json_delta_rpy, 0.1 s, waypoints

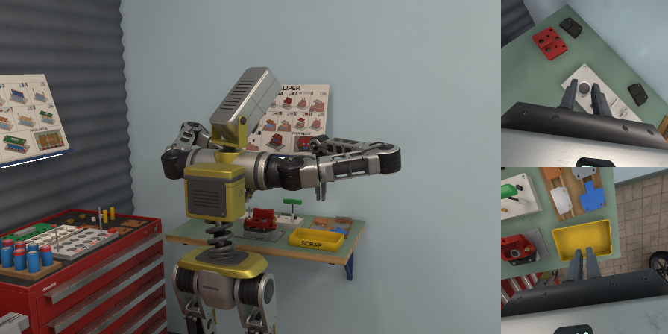R 322 -237 181, 14 1 -99, 4 -100 0, 9. L 451 134 121, 48 36 -80, 60 -80 0, 26. Base. Camera -1371 -723 651, 89 41 -20, 41 -91 -1

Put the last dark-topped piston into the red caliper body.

{"right": {"position": {"x": 0.3, "y": 0.6, "z": 0.6}, "rotation": {"roll": -0.1, "pitch": -0.1, "yaw": 0.5}}, "left": {"position": {"x": -64.6, "y": -43.1, "z": 16.6}, "rotation": {"roll": -1.1, "pitch": 1.6, "yaw": 3.4}, "grip": 0.00}, "base": {"forward": 0.3, "left": 0.0, "turn_left": 0.0}}
